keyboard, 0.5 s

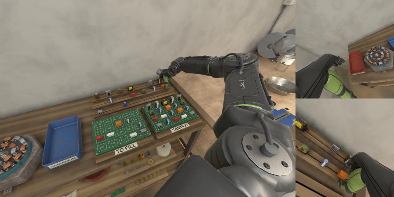R 104 526 686, 0 100 -1, -40 1 92, 18, tips 15 24 124, 15 70 125, 6 43 74, -10 40 66, -21 39 59. L -569 216 0, 0 100 0, 66 0 -75, 96, tips 15 12 123, 21 -106 124, 4 -106 125, -13 -107 122, -28 -104 102. Base. Head -42 43. Camera 546, 0 69 73, 100 0 0

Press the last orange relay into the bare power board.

R> x8 thumb 0 7 0 index 0 -5 0
